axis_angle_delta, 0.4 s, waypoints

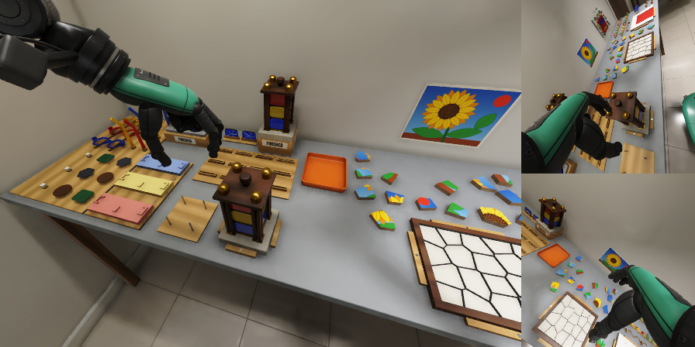R 408 -364 418, 1 0 -100, 100 -1 1, 96, tips 15 -12 123, 21 106 124, 4 106 125, -13 107 122, -28 104 102. L 414 176 254, 1 -1 -100, -49 87 -1, 60, tips 15 -9 124, 24 -84 125, 6 -84 125, -10 -40 66, -21 -39 60. Base. Head 9 33. Camera 161 14 461, 72 13 -68, 15 -99 -3

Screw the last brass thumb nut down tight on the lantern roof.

right position: 0.0 0.0 -0.1; rotation: -0.17 0.62 0.77 0.6
left position: -0.2 6.9 1.1; rotation: 0.01 -0.01 1.00 19.2; thumb: 0.0 -0.1 0.0; index: 0.0 0.1 0.0; middle: 0.0 0.0 0.0; ring: 0.0 0.0 -0.1; little: 0.0 0.0 0.0
base: 0.0 0.0 0.0
